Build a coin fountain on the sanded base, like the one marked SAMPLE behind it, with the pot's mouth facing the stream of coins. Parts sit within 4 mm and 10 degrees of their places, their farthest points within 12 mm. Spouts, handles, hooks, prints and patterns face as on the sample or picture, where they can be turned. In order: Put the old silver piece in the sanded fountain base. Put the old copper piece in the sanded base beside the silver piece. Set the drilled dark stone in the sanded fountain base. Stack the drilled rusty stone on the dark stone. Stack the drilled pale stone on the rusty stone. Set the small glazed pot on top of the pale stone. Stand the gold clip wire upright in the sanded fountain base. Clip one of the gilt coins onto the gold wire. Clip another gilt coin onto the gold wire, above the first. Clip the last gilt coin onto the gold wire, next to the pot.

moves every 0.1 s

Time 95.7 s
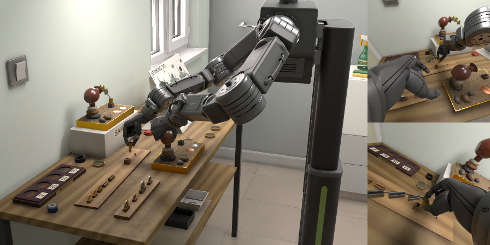C519 R453660640490595470405500530000t509531603i519547605m505538553r492534548l482534543e535607695 L483639606513582556597500478030t513490605i513432605m505463562r492466555l482467550e532580511

R547492535499501500500e530507552 Lt500497500i500504500m501500500
R551495538t510516494e536506552 Li500502500m500500501
R553497538t510518493i502482492r500501499e539504550 Lt500492499i500509499m500500499r500500499l500500499
R553497538499501499500t507521492e541500548 Lt500499500i500501500m499500500r499500500l500500501
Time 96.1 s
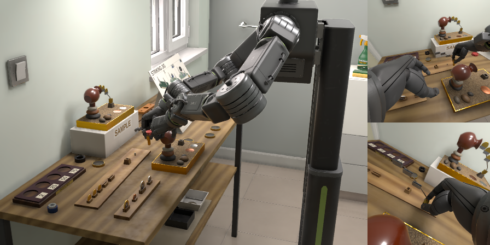C519 R469658652490595470405500531001t516529604i513548605m505538553r491535547l482535543e546609711 L483639606513582556597500478022t513486604i513438605m506463562r492466555l482467549e532580511

R553497538498501500500 L501500500t500499500i500498500r500500501l500500501
R552497539t500520492r500501500 Lt500502500r500500501
R551497538t499518493
R549497536499501500500t498517493i503483492
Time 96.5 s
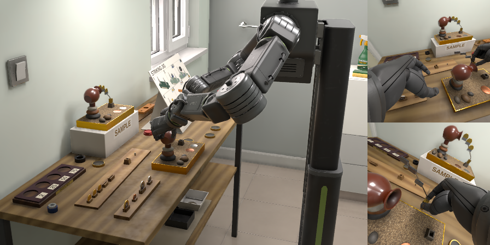C519 R485657664489594468405500532001t516530604i513548605m505538553r492536547l482535543e561608726 L483639606513582556597500478025t513487604i513434605m505463562r492466556l482467550e532580511

R544498531
R536502525t499516494i502484493
R525506515t502517493i499481491
R514509506t506520492i500479490e509497506
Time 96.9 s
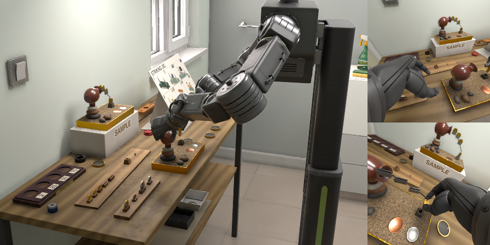C519 R496658671489594468406500533000t511530604i516548605m505538553r492536547l482535543e572605734 L483639606513582556597500478026t513487604i513434605m505463562r492466556l482467550e532580511

R506509500
Rt507521491
hold
R501500500
